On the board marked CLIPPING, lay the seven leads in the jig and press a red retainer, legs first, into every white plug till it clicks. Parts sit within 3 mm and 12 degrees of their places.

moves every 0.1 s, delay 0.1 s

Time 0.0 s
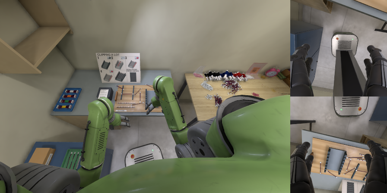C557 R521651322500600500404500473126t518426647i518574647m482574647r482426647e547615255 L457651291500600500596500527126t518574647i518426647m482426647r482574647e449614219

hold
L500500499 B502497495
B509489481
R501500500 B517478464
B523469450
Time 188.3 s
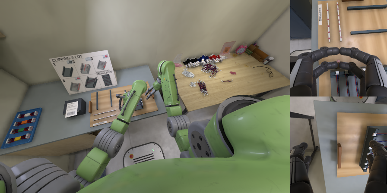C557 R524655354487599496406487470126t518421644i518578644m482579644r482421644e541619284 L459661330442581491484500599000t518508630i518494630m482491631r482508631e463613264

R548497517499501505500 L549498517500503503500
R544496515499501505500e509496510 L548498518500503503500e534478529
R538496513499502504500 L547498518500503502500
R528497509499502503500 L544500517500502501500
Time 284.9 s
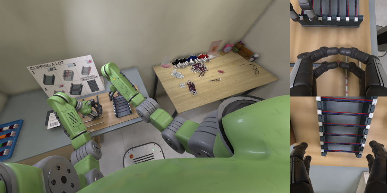C557 R453660355500600500409500459126t518421644i518578644m482578645r482422644e505611300 L420665323548586515531499405000t518507630i518493630m482492631r482509631e436630252

R550497519500503500500 L521499544503509490500
R550500519500504499500 L522500537504508490500
R545500516500504499500 L523500529504506492500
R535499512500504499500 L521500519
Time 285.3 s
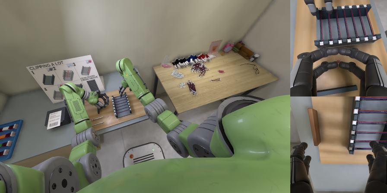C557 R472658362500600500407500463126t518421644i518578644m482578644r482421644e515613300 L430665340562578510518499402000t518507630i518493630m482492631r482509631e430629266

R524499507500503500500e510497503 L518499510
R513500503500502500500 L512500504501500500500
L507500502
hold
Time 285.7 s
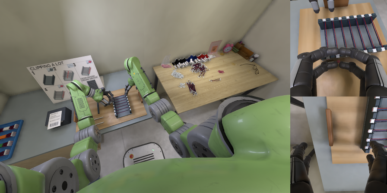C557 R481659366499600500406500467126t518421644i518578644m482578644r482421644e520614301 L436666345563577510516500401000t518507630i518493630m482492631r482509631e431630270

L501500500
hold
hold
L502498498
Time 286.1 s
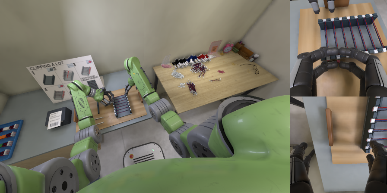C557 R481659366500600500406500467126t518421644i518578644m482578644r482421644e520613301 L436666345563577511517500401000t518507630i518493630m482492631r482509631e431630270

hold
L503499499
L503499500
hold
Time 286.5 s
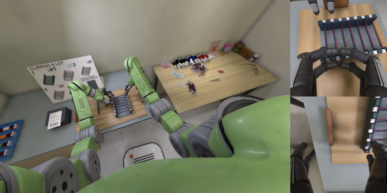C557 R481659366500600500406500467126t518421644i518578644m482578644r482421644e520613301 L437666345563577511517500401000t518507630i518493630m482491631r482509631e431630270

L501499500
Lm500503498
L501499500
L501499501
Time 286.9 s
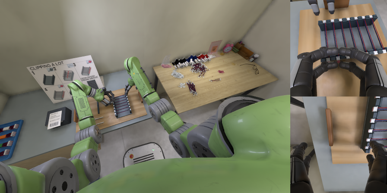C557 R481659366500600500406500467126t518421644i518578644m482578644r482421644e520613301 L437666345563577511517500401000t518507630i518493630m482492631r482509631e432630270

hold
hold
L501499499
hold
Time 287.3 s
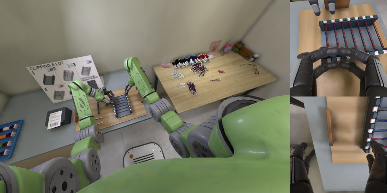C557 R481659366500600500406500467126t518421644i518578644m482578644r482421644e520613301 L437666346563577511517500401000t518507630i518493630m482492631r482509631e431630271

hold
hold
L502499500499495504500
L503500500498490509500
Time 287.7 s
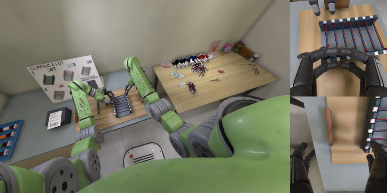C557 R481659366500600500406500467126t518421644i518578644m482578644r482421644e520613301 L437666346563577511518500402000t518507630i518493630m482492631r482509631e431630271

L503500500497489511500
L503499500498490510500
L502499499499494506500
L501500499
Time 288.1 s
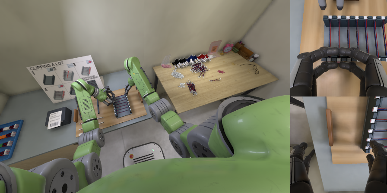C557 R481659366500600500406500467126t518421644i518578644m482578644r482421644e520613301 L438666346549586517532500405000t518507630i518493630m482492631r482509631e435633267

hold
L501500500500500500500
R501499499 L501499499
hold
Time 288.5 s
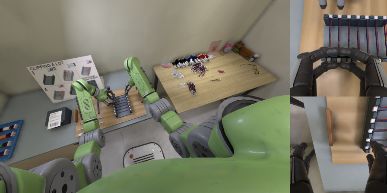C557 R481659366500600500406500467126t518421644i518578644m482578644r482421644e520613301 L438666346548586517533500406000t518507630i518493630m482492631r482509631e436633267

hold
hold
hold
Lt500501500i500499500m500501499r500499498
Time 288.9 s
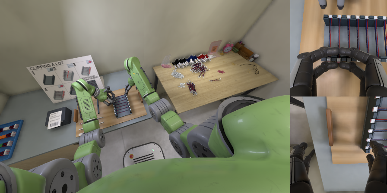C557 R481659366500600500406500467126t518421644i518578644m482578644r482421644e520613301 L438666346548586517533500406000t518507630i518493630m482492631r482509631e436633267

Lt500504500i500496500m500498499r500502499
R500499499 L500499499t500505501i500495501m500496500r500503500
R494499496500501500500 L494499496
R486500493 L486499492
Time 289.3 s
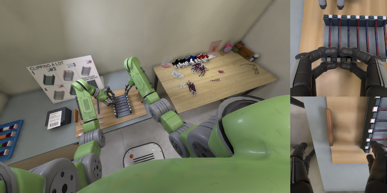C557 R480659366500600500406500467126t518421644i518578644m482578644r482421644e520613301 L438666346548586517533500406005t518511630i518489630m482489630r482511630e436633267

R475499489500503500500 L478499484t500501500r500501500
R467499486500504500500 L472501475
R459499483500504500500 L471503465
R455499482500504500500 L472505458499500501500
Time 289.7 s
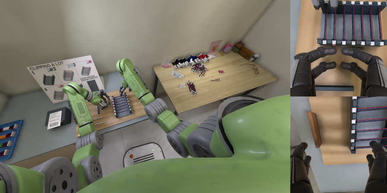C557 R468659361500600500404500471126t518421644i518578644m482578644r482421644e515613300 L427666338548586517533500406008t518512631i518488631m482488630r482512631e434633263

R455500482500503500500 L472507455499500502500
R460503483500502501500 L473507456
R474510488 L476507460499500501500
R489517494 L479508466498500502500
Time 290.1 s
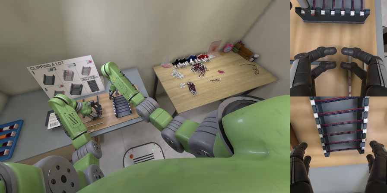C557 R450660354501600500403501475126t518421644i518578644m482578644r482421644e505611300 L415669319547587518534501406008t518512631i518488631m482488630r482512631e435634252

R498516498 L485508475
R501509500 L490507484
R502504500 L495504492
Le501490498
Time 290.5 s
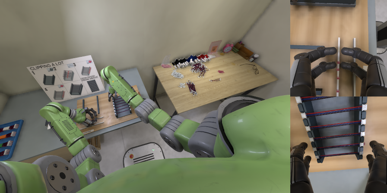C557 R448666353500600500403500475126t518421644i518578644m482578644r482421644e503613300 L409673310546587516534500406008t518512631i518488631m482488630r482512631e435632247

Le502490499
Re500501501 L502499499e501492499
hold
hold
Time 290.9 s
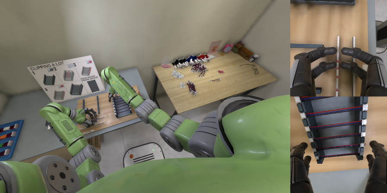C557 R448667353500600500403500475126t518421644i518578644m482578644r482421644e503615300 L409673310546588516534500406008t518512631i518488631m482488630r482512631e435631247

hold
Rt500506503i500497502m500496502r500503502 L501501499500502501500
Rt500511502i500492502m500491502r500508502 L500503499500503500500
Rt500514502i500488502m500487502r500512502 L500503500500503500500
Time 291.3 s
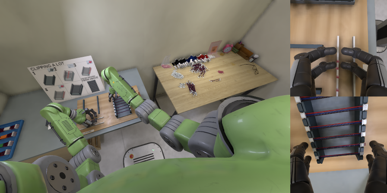C557 R448667353500600500403500475126t518424646i518577645m482576645r482423645e503615300 L409674310545588515532500405008t518512631i518488631m482488630r482512631e435631247

Rt500508500i500489501m500489501r500511501 L500502500500502500500
Rt500499500m500495500 L501501500
Rt500492499i500499500m500499500
Rt500508503i500484503m500484503r500515503 L501499499
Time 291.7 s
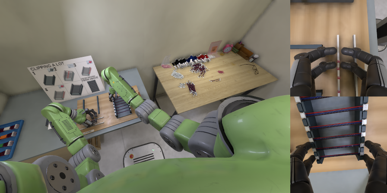C557 R448667353500600500403500475120t518431646i518567646m482567646r482433646e503615299 L409675310546588514530500405008t518512631i518488631m482488630r482512631e435631247

Rt500521505i500468504m500468504r500532504
Rt500530504i500456501m500456501r500544501
Ri500457501m500456501r500544501
hold
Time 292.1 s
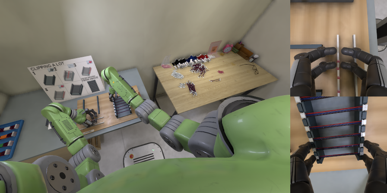C557 R448667353500600500403500475113t518433648i518562647m482565647r482435647e503615300 L409675310546588514530500405008t518512631i518488631m482488630r482512631e435631247

Ri500461500
Ri500460500
hold
hold
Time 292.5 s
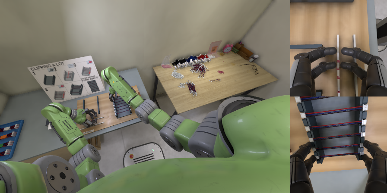C557 R448667353500600500403500475113t518434648i518563647m482565647r482435647e503615300 L409675310546588514530500405008t518512631i518488631m482488630r482512631e435631247

hold
Rt500513503i500480503m500478503r500522503 L501499499501501500500t500495500i500505500m500505500r500495500
Rt500500501i500500501m500500501r500500501
Rt500499500i500501500m500501500r500499500 Lt500495500i500505500m500505500r500495500
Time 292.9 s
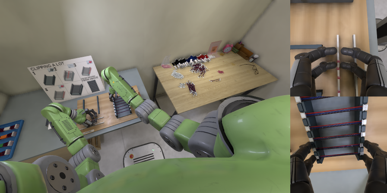C557 R448667353500600500403500475114t518433648i518564647m482565647r482435647e503615300 L409675310546588514529500404004t518510631i518490631m482490631r482510631e435631247

Rt500499500i500501500m500501500r500499500 Lt500496500i500505500m500505500r500495500
Rt500499500i500501500m500501500r500499500 Lt500500499i500501499m500502499r500498499
Rt500498500i500501500m500501500r500498500 L501498500t500499498i500504497m500505496r500495496
Rt500492498i500510499m500508499r500491499 L502492500t500500499i500502498m500503497r500496497
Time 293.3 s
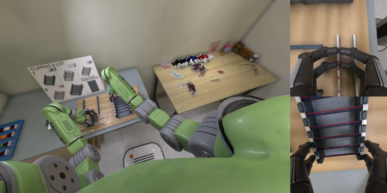C557 R448667353500600500403500475120t518431648i518566647m482569647r482432647e503615300 L408675310546588514529500404000t518507631i518493631m482492632r482508632e435631247

R501497499t500491496i500512497m500510497r500489497 L503485501t500499499i500503498m500505497r500495497
R501490499m500508498 L509480508i500502499m500504498r500496498
R504483500 L516478517
R517481503 L524485527500502498500
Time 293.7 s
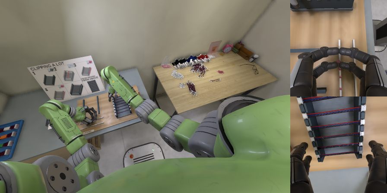C557 R448665353500600500403500475126t518422644i518578645m482578644r482422644e503614300 L411669312546588514529500404000t518507630i518494630m482491631r482508631e435628248

R532485505 L531494535501504494500
R546492508500499500500 L533498539502505491500
R553498510500497500500 L533499538503506489500
R552500510499496499500 L532500533503506490500
